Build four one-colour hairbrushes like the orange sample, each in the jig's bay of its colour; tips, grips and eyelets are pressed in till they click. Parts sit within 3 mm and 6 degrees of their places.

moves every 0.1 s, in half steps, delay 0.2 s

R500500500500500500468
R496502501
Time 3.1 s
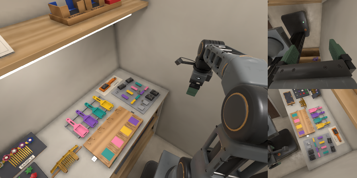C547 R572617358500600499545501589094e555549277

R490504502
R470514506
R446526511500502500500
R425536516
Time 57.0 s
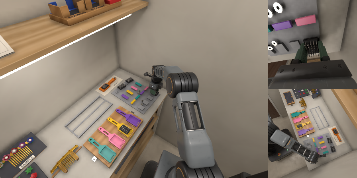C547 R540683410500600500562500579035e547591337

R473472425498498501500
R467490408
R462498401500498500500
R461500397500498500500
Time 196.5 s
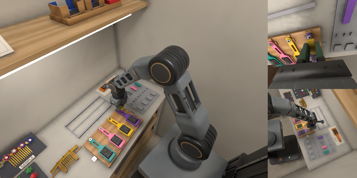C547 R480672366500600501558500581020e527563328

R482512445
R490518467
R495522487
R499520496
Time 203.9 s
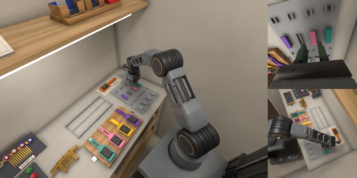C547 R502676422500600500562500579031e534580357

R500522500
R500510500500502500500
hold
hold
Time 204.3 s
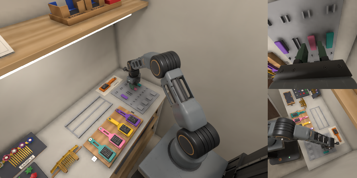C547 R502683422500600500562500579031e533584359

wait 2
R500504500
R500508500
R500514500
R500516500
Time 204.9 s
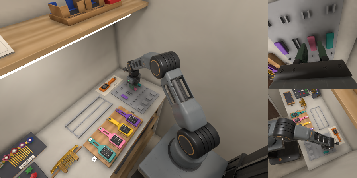C547 R502683422500600500562500578031e533585360

R500514500
R500510500
hold
hold
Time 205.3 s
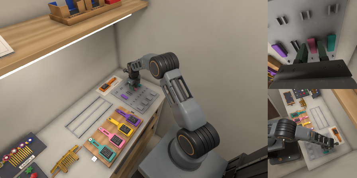C547 R502686422500600500562500578031e533586361

R500500500500500500468
hold
hold
hold
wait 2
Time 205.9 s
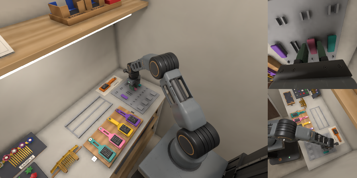C547 R502687422500600500562500578024e533587361

hold
hold
R500490500
R499478498
R498454494
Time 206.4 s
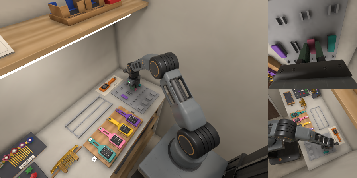C547 R502686422500600500562500578020e533587361

R496438489
R487440471500498500500
R478458446
R467478425
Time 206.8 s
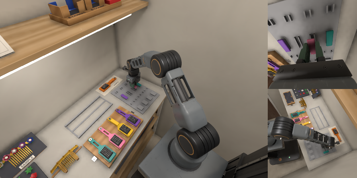C547 R501678421500600500562500578020e534581357

R462492412500498500500
R460500406
R458502402498498501500
R458500402498498501500
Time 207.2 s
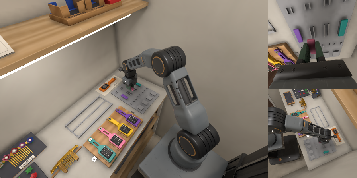C547 R495672406500600501561500579020e532572348

R459500404
R459500404500498500500
R458500402
R457500403498498501500
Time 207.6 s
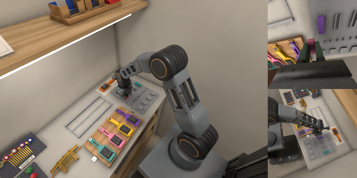C547 R486672385500600500560500580020e529566337

R459500404498498501500
R458500402498498501500
R458500402498498501500
R459500404498498501500
